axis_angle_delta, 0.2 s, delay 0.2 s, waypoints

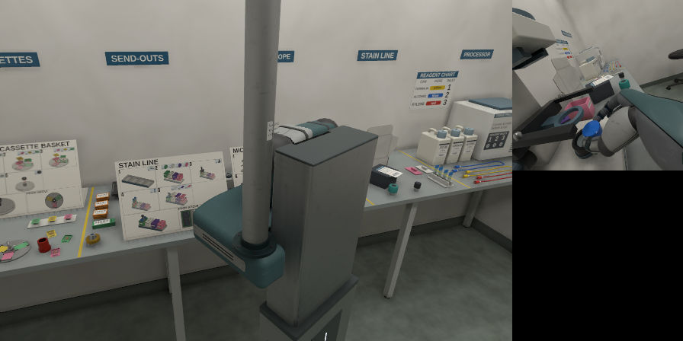R 274 -738 79, 72 -54 -43, -60 -80 0, 19, tips 15 22 124, 16 68 126, 7 45 63. Base. Camera -441 554 796, 64 -63 -43, -69 -72 3

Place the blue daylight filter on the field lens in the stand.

position: 2.5 -1.2 -0.1; rotation: 0.10 0.04 0.99 0.9; gripper: 0.4; thumb: 0.1 0.7 -0.1; index: 0.1 -0.8 -0.1; middle: 0.0 0.0 0.2
base: 0.0 0.0 0.0
